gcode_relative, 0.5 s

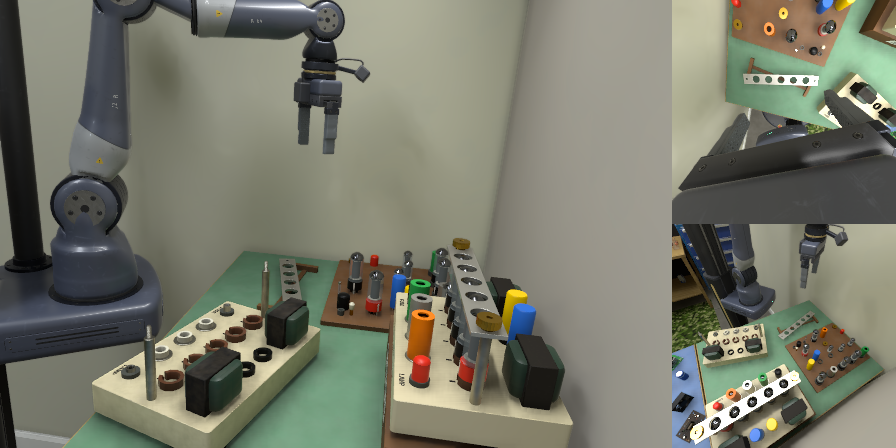R 463 -80 1121, 0 0 -100, 0 -100 0, 110. Base. Camera 50 -980 1255, 44 85 -29, 89 -44 7

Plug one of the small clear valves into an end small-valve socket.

G91 G1 X0.0 Y0.1 Z0.0
M100 (base) 12.9 8.1 0.0
